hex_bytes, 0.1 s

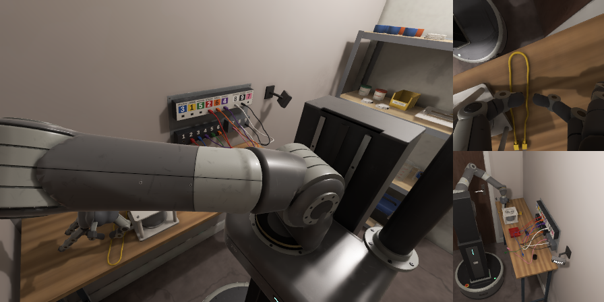R -365 694 466, -2 100 0, -98 -2 -21, 14, tips 0 -20 158, 30 124 158, 0 17 160, -30 125 157. Base. Camera 1562, 4 55 84, 100 -7 0

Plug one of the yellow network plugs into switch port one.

8017FE87C800800800E86800800800800800800800800800800800800800800800
